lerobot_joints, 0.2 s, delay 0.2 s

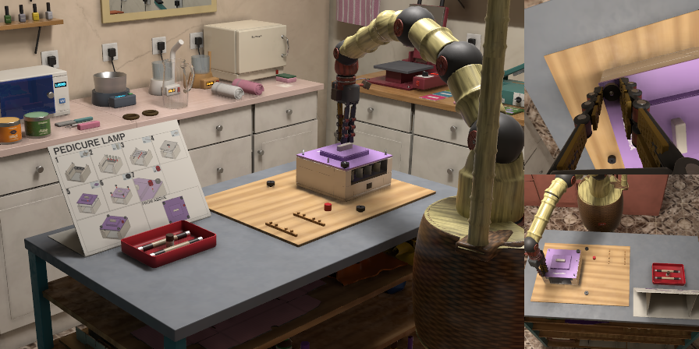R joints 29 47 15 51 0 65 -99, 719 -381 140, 1 -1 -100, -94 34 -1, 25. Torso joints 264. Base. Camera -692 1731 844, 61 -73 -31, -77 -64 0
{"j1.pos": 29.0, "j2.pos": 47.4, "j3.pos": 15.1, "j4.pos": 51.4, "j5.pos": -0.1, "j6.pos": 65.3, "j7.pos": -99.1, "grip.pos": 19, "t1.pos": 264.1, "forward.pos": 0.0, "left.pos": 0.0, "turn_left.pos": 0.0}

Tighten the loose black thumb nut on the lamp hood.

{"j1.pos": 29.0, "j2.pos": 47.0, "j3.pos": 15.3, "j4.pos": 51.8, "j5.pos": -0.1, "j6.pos": 64.9, "j7.pos": -44.0, "grip.pos": 12, "t1.pos": 264.1, "forward.pos": 0.0, "left.pos": 0.1, "turn_left.pos": 0.0}
